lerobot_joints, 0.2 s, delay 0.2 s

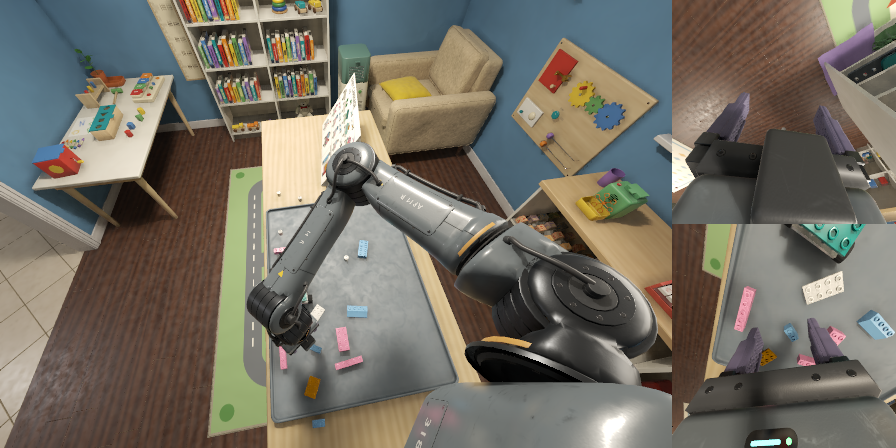R joints 80 22 -114 112 -68 -20 7, 335 -88 90, 1 0 -100, -15 -99 0, 64. L joints -12 109 -51 105 -25 5 101, 207 611 98, 0 0 -100, 0 -100 0, 94. Torso joints 563. Base. Head -55 58. Camera 200 -57 833, 31 -44 -84, -82 -58 0
{"right_j1.pos": 79.6, "right_j2.pos": 22.5, "right_j3.pos": -113.9, "right_j4.pos": 112.4, "right_j5.pos": -67.5, "right_j6.pos": -19.7, "right_j7.pos": 6.7, "right_grip.pos": 68, "left_j1.pos": -11.7, "left_j2.pos": 108.9, "left_j3.pos": -51.0, "left_j4.pos": 105.1, "left_j5.pos": -25.3, "left_j6.pos": 4.9, "left_j7.pos": 100.7, "left_grip.pos": 100, "t1.pos": 563.2, "forward.pos": 0.0, "left.pos": 0.0, "turn_left.pos": 0.0, "pan.pos": -54.9, "tilt.pos": 57.7}

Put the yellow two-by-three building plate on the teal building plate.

{"right_j1.pos": 73.4, "right_j2.pos": 7.4, "right_j3.pos": -117.8, "right_j4.pos": 110.1, "right_j5.pos": -67.0, "right_j6.pos": -25.5, "right_j7.pos": -3.7, "right_grip.pos": 68, "left_j1.pos": -11.7, "left_j2.pos": 108.8, "left_j3.pos": -50.9, "left_j4.pos": 105.1, "left_j5.pos": -25.3, "left_j6.pos": 4.8, "left_j7.pos": 100.7, "left_grip.pos": 100, "t1.pos": 563.2, "forward.pos": -0.1, "left.pos": -0.1, "turn_left.pos": 0.0, "pan.pos": -54.9, "tilt.pos": 57.7}
